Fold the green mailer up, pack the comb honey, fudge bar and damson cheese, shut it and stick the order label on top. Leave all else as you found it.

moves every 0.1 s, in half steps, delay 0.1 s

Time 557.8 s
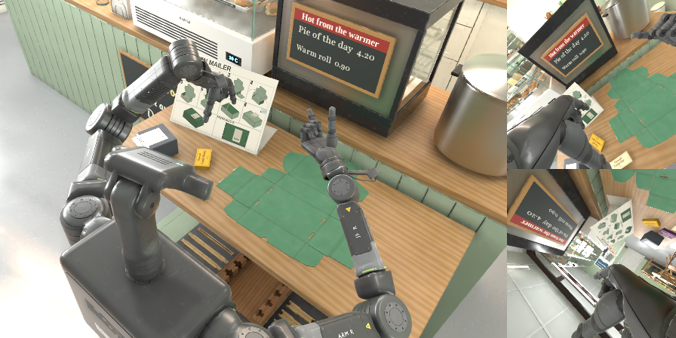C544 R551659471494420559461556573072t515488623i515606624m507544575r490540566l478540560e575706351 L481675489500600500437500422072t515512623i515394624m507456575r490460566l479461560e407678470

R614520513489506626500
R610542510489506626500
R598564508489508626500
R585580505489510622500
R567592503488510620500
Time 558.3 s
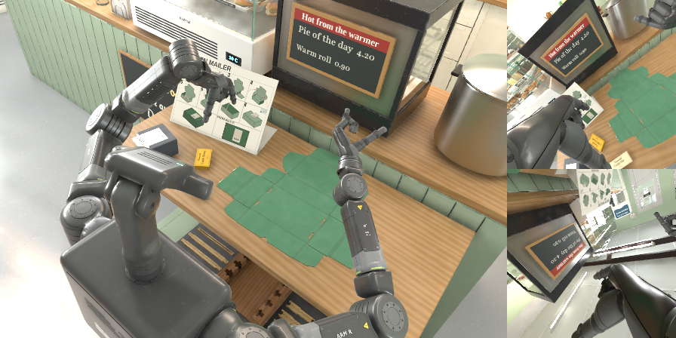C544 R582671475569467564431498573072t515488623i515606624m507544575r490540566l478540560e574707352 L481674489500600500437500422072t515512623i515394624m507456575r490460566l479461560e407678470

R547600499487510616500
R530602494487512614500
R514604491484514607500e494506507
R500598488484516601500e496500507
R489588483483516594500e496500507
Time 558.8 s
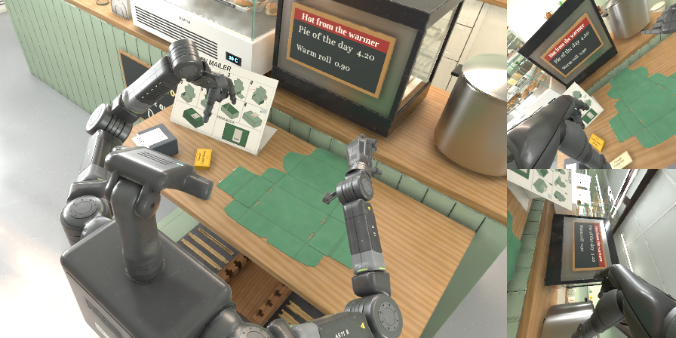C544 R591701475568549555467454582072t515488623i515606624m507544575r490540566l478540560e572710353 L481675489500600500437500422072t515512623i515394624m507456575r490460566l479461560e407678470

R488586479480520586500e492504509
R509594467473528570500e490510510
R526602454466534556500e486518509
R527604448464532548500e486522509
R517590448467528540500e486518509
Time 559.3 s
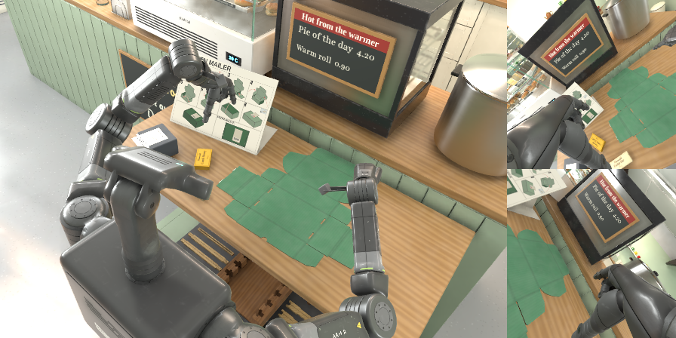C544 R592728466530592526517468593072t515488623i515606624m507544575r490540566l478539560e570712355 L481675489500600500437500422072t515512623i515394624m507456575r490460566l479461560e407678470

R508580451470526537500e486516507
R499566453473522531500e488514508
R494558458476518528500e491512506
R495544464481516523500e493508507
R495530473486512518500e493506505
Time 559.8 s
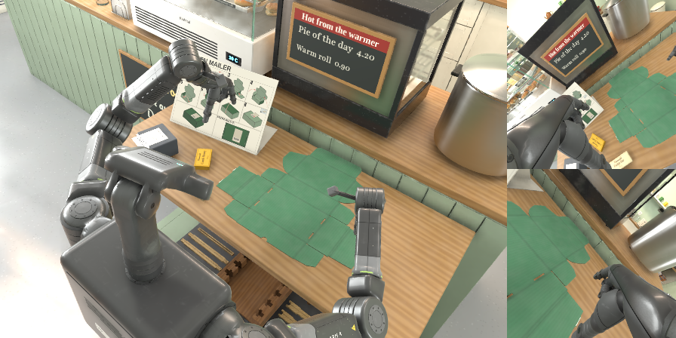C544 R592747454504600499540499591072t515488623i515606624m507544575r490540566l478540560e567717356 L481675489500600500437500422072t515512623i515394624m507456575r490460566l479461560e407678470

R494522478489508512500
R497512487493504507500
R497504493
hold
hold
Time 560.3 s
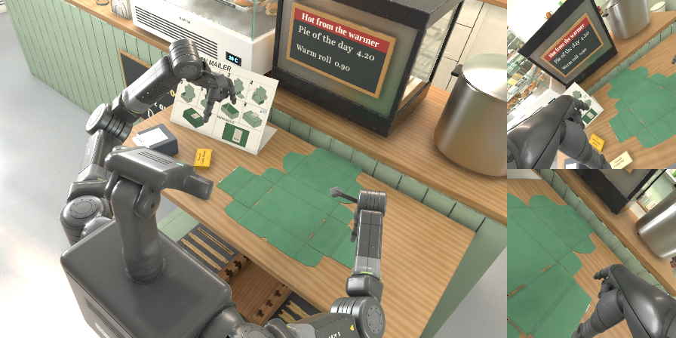C544 R590751450496600492545509589072t515488623i515606624m507544575r490540566l478539560e566718357 L481675489500600500437500422072t515512623i515394624m507456575r490460566l479461560e407678470

hold
hold
hold
R501496496
R501494496
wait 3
R500506498 L510538510500502502500e482508498
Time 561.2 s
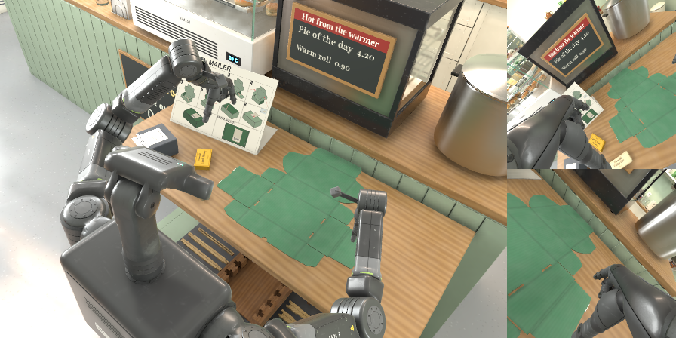C544 R591751450496600492545509589072t515488623i515606624m507544575r490540566l478540560e566718357 L481674489500600500437500422072t515512623i515394624m507456575r490460566l479461560e407678470

R502514498 L520578522498504502500e476524497
R502518500 L522602531498506502500e476540497
R502516502 L522600531498506502500
R502516502 L522602531498506502500
R502514500 L525598530498504502500
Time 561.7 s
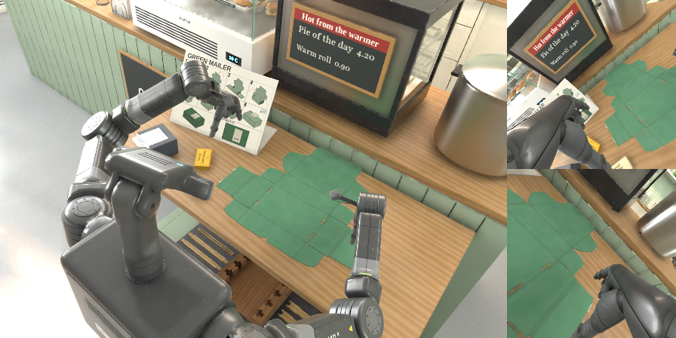C544 R591755450496600492545509589072t515488623i515606624m507544575r490540566l478539560e565719357 L486695496498600498434497425072t515512623i515394624m507456575r490460566l479461560e403684469

R502516498 L523600529500504502500e507550495
R502518498 L525600530500506502500
R502516500 L525598530498506502500
R502516500 L523598529498504502500
R502516500 L522600531500504502500
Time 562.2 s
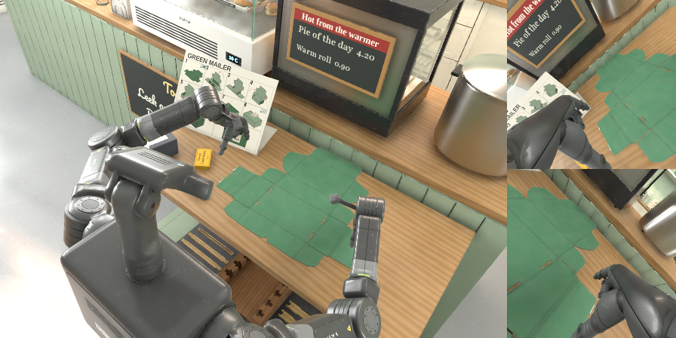C544 R592760451496600492545509589072t515488623i515606624m507544575r490540566l478539560e564720357 L492721504495600495431494428072t515512623i515394624m507456575r490460566l479461560e405696468

R502516500 L523600529500506502500
R500516500 L524598531
R502516500 L524598531498504500500
R502516500 L526598532500504500500
R502516500 L526598532500504500500
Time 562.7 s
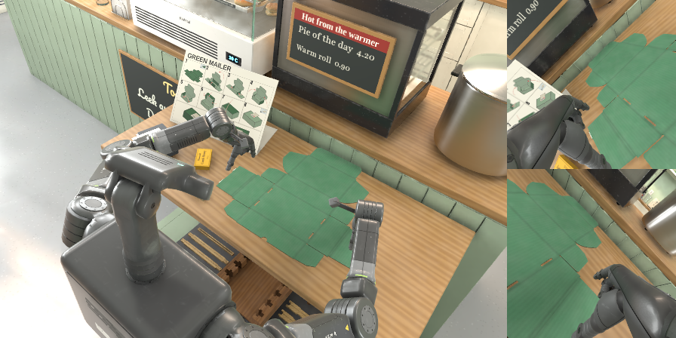C544 R592764452496600492545509589072t515488623i515606624m507544575r490540566l478539560e563721358 L498748513494600494428491431072t515512623i515394624m507456575r490460566l479461560e412706466

R502518500500500502500 L528598532
R502516500 L526588532
L516556520e538510493
hold
hold
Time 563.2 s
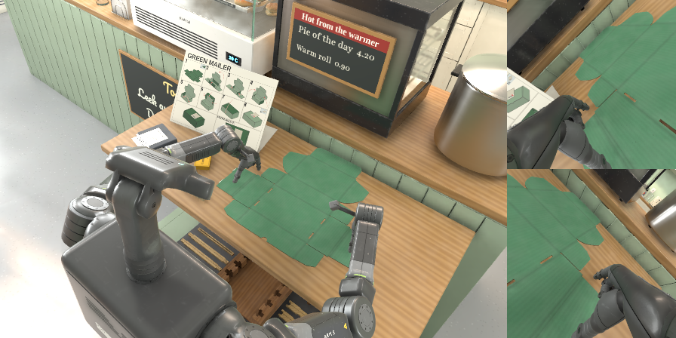C544 R593768452495600492545510589072t515488623i515606624m507544575r490540566l478540560e562722359 L504769520493600493427491432072t515512623i515394624m507456575r490460566l479461560e423713463

hold
L500498498
hold
hold
hold
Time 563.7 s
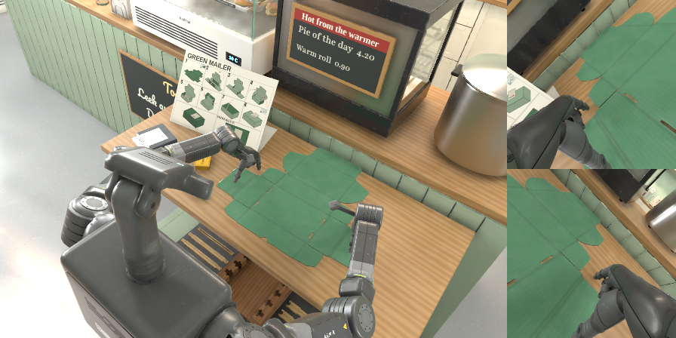C544 R593768452495600492545509589072t515488623i515606624m507544575r490540566l478539560e562722359 L504768520494600494427491432072t515512623i515394624m507456575r490460566l479461560e423713464

hold
L499492496
hold
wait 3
R500502498 L501500496
R500506498 L501504496
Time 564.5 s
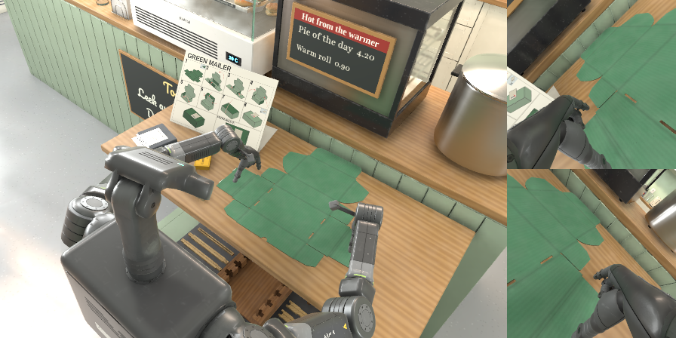C544 R593768452495600492545509589072t515488623i515606624m507544575r490540566l478540560e562722359 L504768520494600494427491432072t515512623i515394624m507456575r490460566l479461560e423713464

R498508498 L498508498
R498508498 L498510498
R498510498 L498508498
R498510498 L500508498
R498508498 L500508498
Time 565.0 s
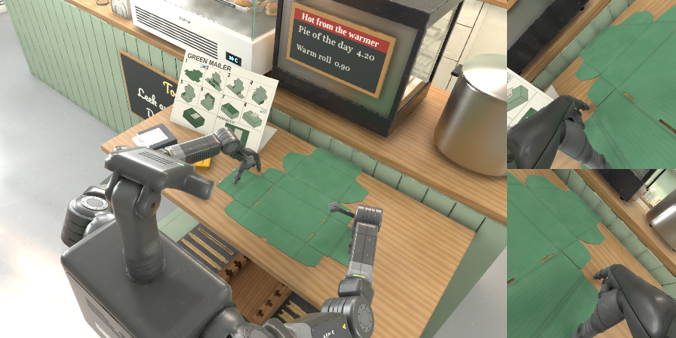C544 R593770452495600492545509589072t515488623i515606624m507544575r490540566l478539560e561722359 L504770520494600494427491432072t515512623i515394624m507456575r490460566l479461560e423714463

R500508498 L500508498
R500498498 L500498498
L498496498
hold
R498498498500500500500
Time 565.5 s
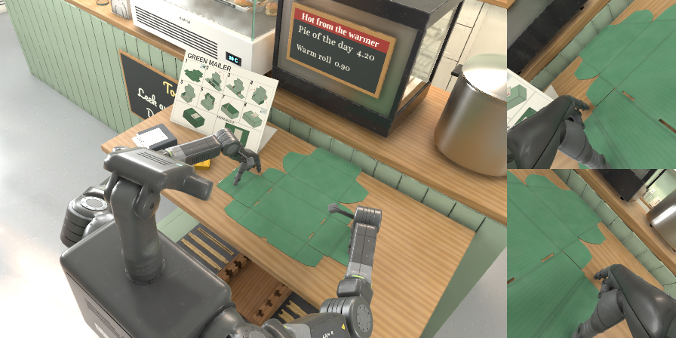C544 R593771452496600492545509589072t515488623i515606624m507544575r490540566l478540560e561723360 L504771520494600494427492432072t515512623i515394624m507456575r490460566l479461560e424714463

R499498496
hold
hold
R497500493 L496498497
R494500489 L495500495500500502500
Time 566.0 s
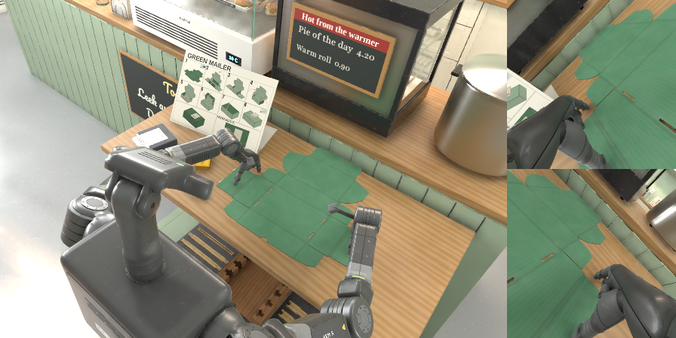C544 R593771452496600492545509589072t515488623i515606624m507544575r490540566l478540560e561723359 L504771520494600494427492432072t515512623i515394624m507456575r490460566l479461560e423714463

R489502483 L496502489
R486500479 L502500482
R489500482i500498501 L505500476i500502501
L507500475
R507500477500502500500i500497501 L513500464i501503501
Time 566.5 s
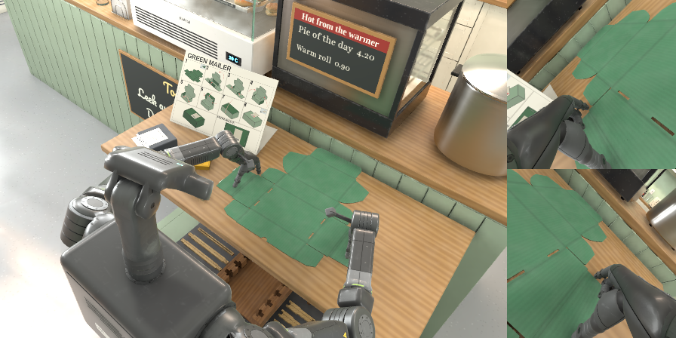C544 R590771449496600493545508589073t515488623i515607623m507544575r490540566l478539560e562726355 L504771516494600494427491432073t515512623i515393623m507456575r490460566l479461560e422715463

R519500449 L525500448
R519500428498504502500i500498501 L524500433500504500500
R509500424 L516500432
R496500432 L501500437i502498500
R487500434500502500500 L492500439498502502500
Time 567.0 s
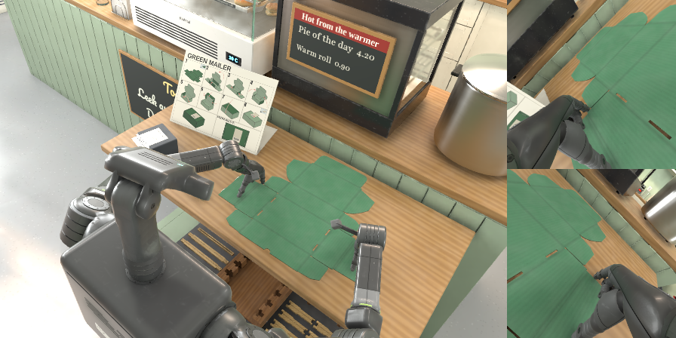C544 R593771436496600493547509588072t515488623i515606624m507544575r490540566l478539560e565729344 L508771504494600495426492433070t515512623i515397625m507456575r490460566l479461560e420717462

R478500436 L483500441i502498499
R474500438498502502500 L479500443498502502500
R472500439498502502500 L475500444498502502500
R471500443 L472500445e464500499
R468500445 L470500447i500502501
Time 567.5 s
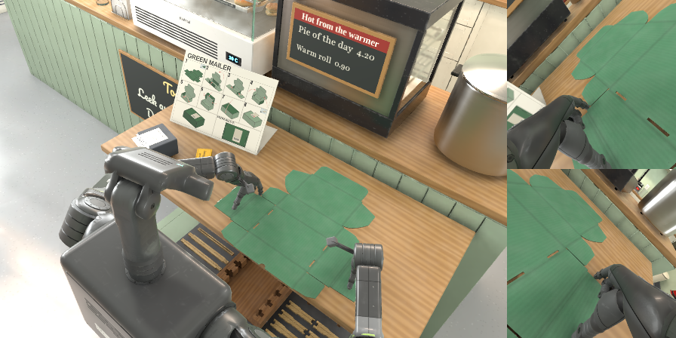C544 R588771420496600493548508587072t515488623i515606623m507544575r490540566l478539560e567732327 L504771489493600495426491434073t515512623i516392623m507456575r490460566l479461560e412720460

R468500448i500497501 L469500451i500503501
R467500450e500496449 L469498451
R467500452i501497501 L467498452i500504502
R468500455 L468500457i500504501
R468500459 L470500459
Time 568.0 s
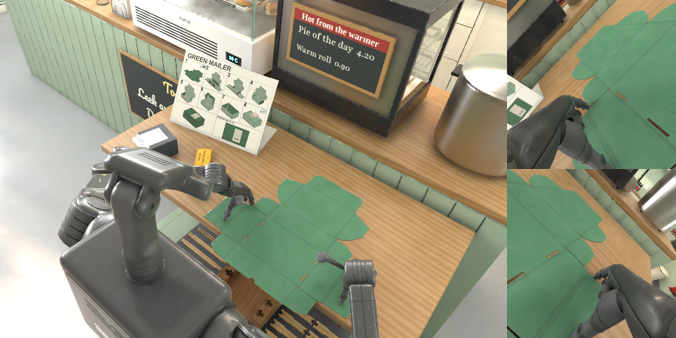C544 R580771408496600493548508587072t515488623i515605624m507544575r490540566l478540560e567733313 L496771477493600495425491434073t515512623i516393623m507456575r490460566l479461560e402720459

R469500461 L469500461i500504501
R471500463i500498501 L472500466i500505502
R482494476 L482494478i500507502
R493484493 L493484493i500508502
R502466502 L500466502i500507502
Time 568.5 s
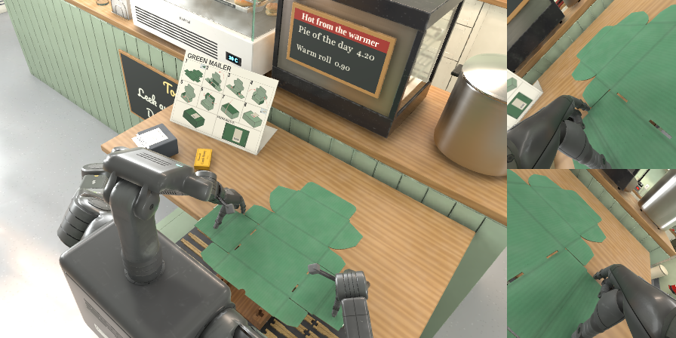C544 R574771400496600493548509587072t515488623i516605624m507544575r490540566l478539560e566732304 L490770469493600494425491434070t515512623i516399625m507456575r490460566l479461560e396720457

R501448504i500501500 L504448503500502500500i500498500
R500456500i500502499 L502456500i500493499
R498478500
L498494500i500497499
R500498500
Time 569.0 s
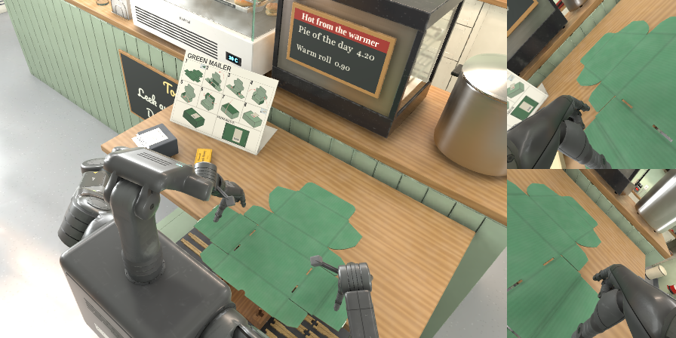C544 R574763400496600492548509587070t515488623i516602625m507544575r490540566l478540560e568730306 L490763470493600494425491435071t515512623i516397625m507456575r490460566l479461560e396717459

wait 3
L500500500
hold
R500500502
hold
R498498500
hold
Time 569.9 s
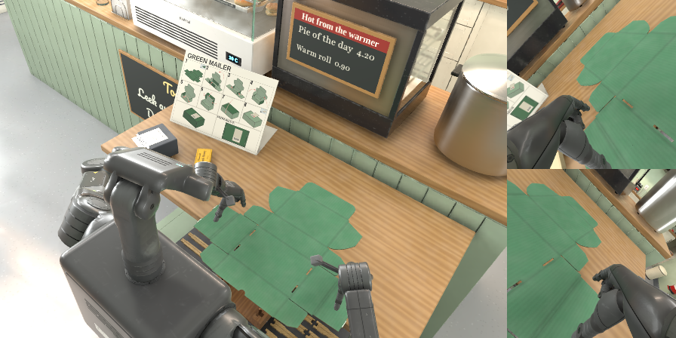C544 R574763401495600492548509587070t515488623i516601625m507544575r490540566l478540560e568730306 L490763470493600494425491435071t515512623i516396624m507456575r490460566l479461560e396717459

B498500500
B488499501
B473498503
B462497504
B462497504
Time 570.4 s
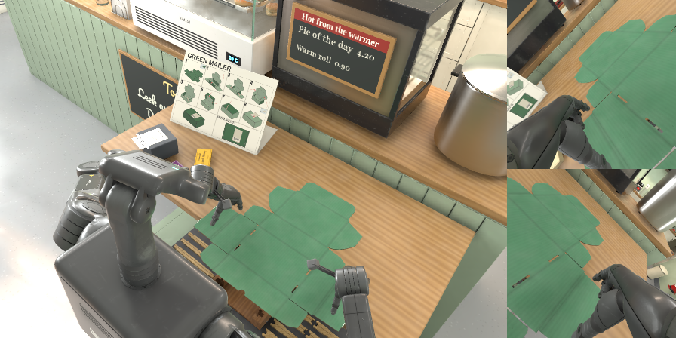C544 R570764396495600492548510587070t515488623i516601625m507544575r490540566l478540560e565730302 L486763465493600494425490434071t515512623i516396624m507456575r490460566l479461560e393717455

B473497502
B488499501
hold
L508508512
hold
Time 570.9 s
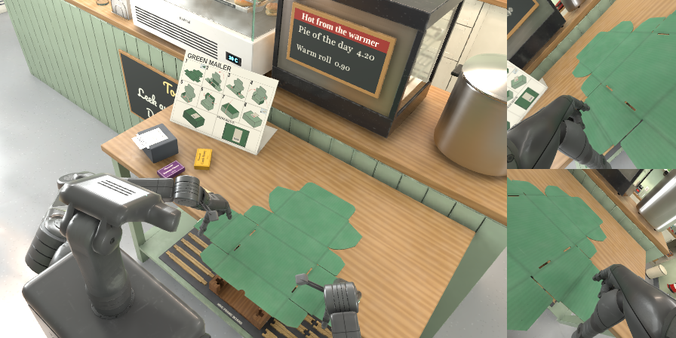C544 R564763388495600492547509588070t515488623i516601625m507544575r490540566l478539560e559730294 L480763456493600494426491434071t515512623i516396624m507456575r490460566l479461560e386717444

hold
hold
hold
hold
hold
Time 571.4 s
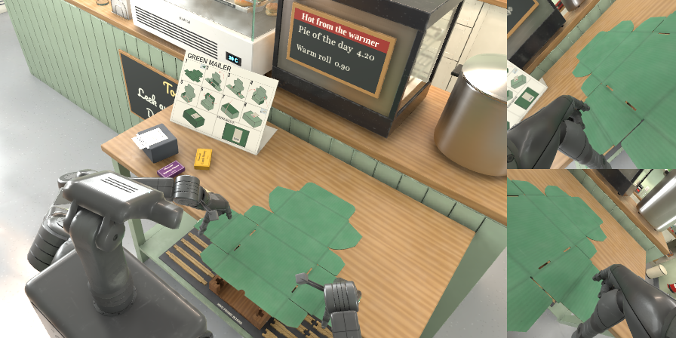C544 R564763388496600492547509588070t515488623i516601625m507544575r490540566l478539560e559730294 L479763456493600494426491434071t515512623i516396624m507456575r490460566l479461560e385717444

hold
hold
Le502516492
Le504536480
Le508552471
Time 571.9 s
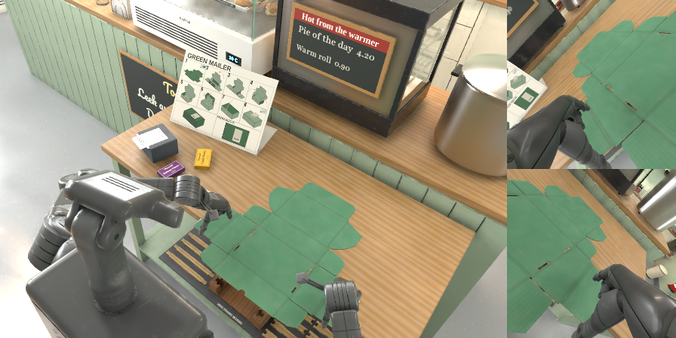C544 R564763388496600492547509588070t515488623i516601625m507544575r490540566l478539560e559730294 L480763456493600494426491434071t515512623i516396624m507456575r490460566l479461560e385718444

Le511556467
Le513558464
Le518558461
Le523556458
Le525556456
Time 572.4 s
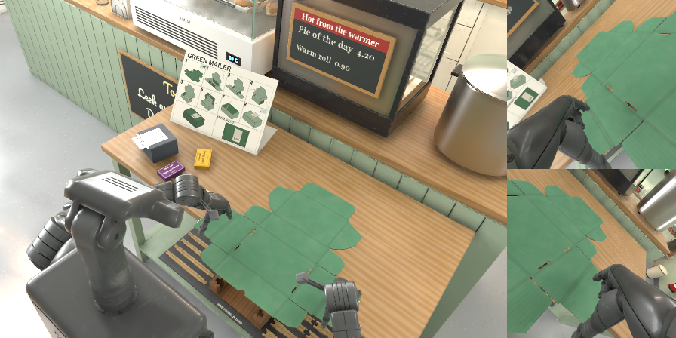C544 R564763388496600492547509588070t515488623i516601625m507544575r490540566l478539560e559730294 L480763456493600494426491434071t515512623i516396624m507456575r490460566l479461560e388732436

Le521540468
hold
hold
hold
R488498518502486500500 L505504495500510498500t500496501i500504501
